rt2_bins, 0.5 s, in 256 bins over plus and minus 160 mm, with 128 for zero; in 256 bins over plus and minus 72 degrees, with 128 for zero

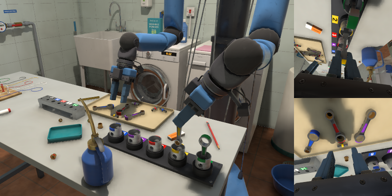R 464 -191 76, 38 5 -93, -13 99 0, 42. L 565 157 145, 8 -57 -82, 99 15 -1, 14. Base. Camera 1036 437 441, -70 -59 -40, -64 77 0

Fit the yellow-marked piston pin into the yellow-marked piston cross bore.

0 143 130 92 127 129 128 141 128 128 114 128 127 129 255 128 128 128
